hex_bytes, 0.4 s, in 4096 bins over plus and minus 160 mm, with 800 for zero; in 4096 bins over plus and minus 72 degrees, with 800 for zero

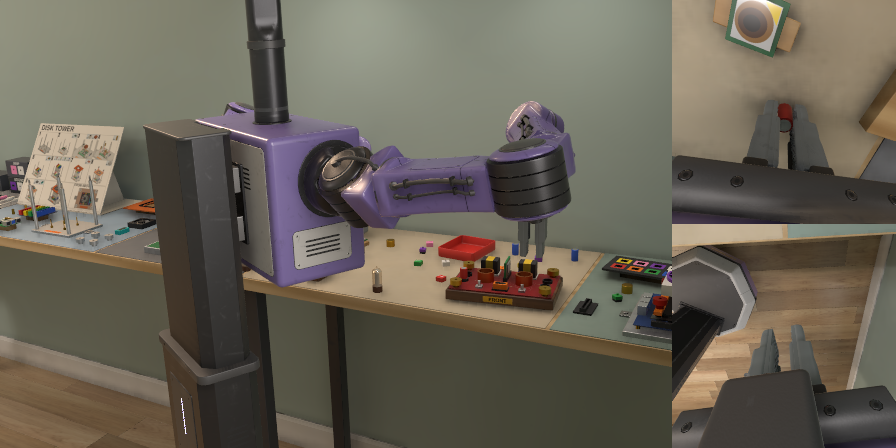R 319 416 1228, 0 100 0, 92 0 -39, 16. L 35 578 1958, 0 100 0, -86 0 51, 15. Base. Camera 600, -1 28 96, 100 5 0

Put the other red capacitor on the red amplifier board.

800800800800800800D5284B7836547FF8007D5FEB800800800
